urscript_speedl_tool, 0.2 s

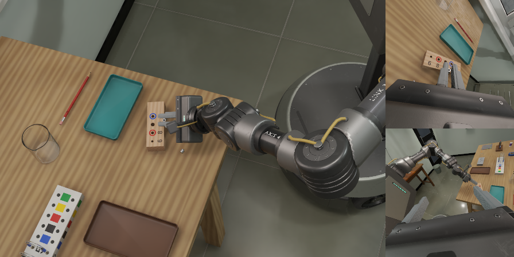R -83 962 1021, 19 40 -89, -98 8 -18, 110. L -198 1294 669, -72 61 32, 3 -44 90, 9. Camera 1378, -9 89 44, 100 10 0

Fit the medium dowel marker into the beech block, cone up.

speedl(in_tool([0.000, 0.000, 0.000, 0.00, 0.00, 0.00]), a=5) # right
rq_move(0) # right
speedl(in_tool([0.024, -0.020, 0.034, -0.18, 0.35, 0.61]), a=5) # left
rq_move(254) # left
